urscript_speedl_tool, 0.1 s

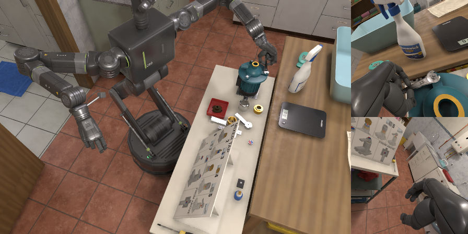R -352 930 514, -1 99 -15, 56 -12 -82, 35, tips 15 22 125, 24 72 126, 6 72 125, -10 40 66, -21 39 60. L 453 1022 1039, -6 98 -21, -99 -3 15, 2, tips 17 -34 107, 18 -57 109, 7 -45 63, -10 -43 56, -22 -42 51. Base. Camera 1976, -3 82 57, 100 4 0

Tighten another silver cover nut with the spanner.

speedl(in_tool([-0.002, -0.003, -0.001, 0.00, 0.00, 0.00]), a=5) # right
rq_move(160) # right
set_thumb([0.000, 0.000, 0.000]) # right
set_index([0.000, 0.000, 0.000]) # right
set_middle([0.000, 0.000, 0.000]) # right
set_ring([0.000, 0.000, 0.000]) # right
set_little([0.000, 0.000, 0.000]) # right
speedl(in_tool([0.000, -0.039, -0.004, -0.16, -0.04, 0.65]), a=5) # left
rq_move(255) # left
set_thumb([0.000, 0.000, 0.000]) # left
set_index([0.000, 0.000, 0.000]) # left
set_middle([0.000, 0.000, 0.000]) # left
set_ring([0.000, 0.000, 0.000]) # left
set_little([0.000, 0.000, 0.000]) # left
set_base([0.000, 0.000, 0.00])
